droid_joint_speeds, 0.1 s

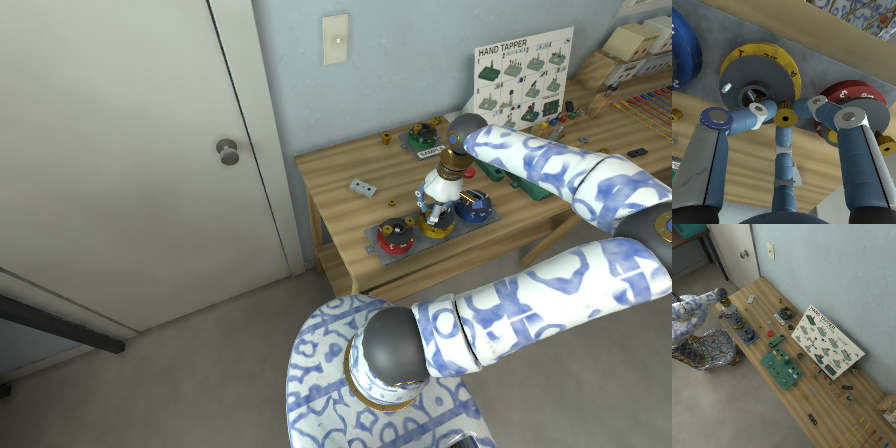R joints 106 57 88 118 -61 73 -75, 335 -280 79, 1 -1 -100, 14 99 -1, 19, tips 0 -16 145, 17 9 146, -16 9 145. Torso joints 522. Base. Head -22 55. Camera 7 124 675, 53 -21 -82, -37 -93 0

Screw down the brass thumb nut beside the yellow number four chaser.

[-0.03, -0.38, -0.26, 0.01, 0.29, -0.32, 1.60, 0.97, 0.000, 0.000, 0.000, 0.000, 0.000, 0.000, 0.011, -0.001, 0.002, 0.000, 0.000, 0.000, 0.00, 0.00, 0.00]
